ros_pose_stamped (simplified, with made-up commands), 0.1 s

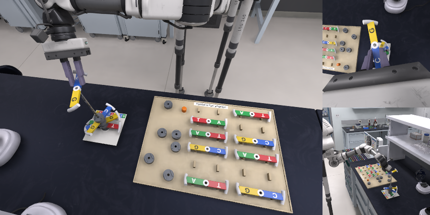R 713 -416 283, 55 15 -82, 28 -96 2, 19. Base. Camera 1009 -79 668, -52 -14 -84, -17 98 -6
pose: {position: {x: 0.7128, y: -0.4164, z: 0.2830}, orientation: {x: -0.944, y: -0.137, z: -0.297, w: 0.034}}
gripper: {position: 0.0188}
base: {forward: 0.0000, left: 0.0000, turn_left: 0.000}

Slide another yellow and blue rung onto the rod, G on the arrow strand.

pose: {position: {x: 0.7128, y: -0.4164, z: 0.2740}, orientation: {x: -0.944, y: -0.137, z: -0.298, w: 0.034}}
gripper: {position: 0.0099}
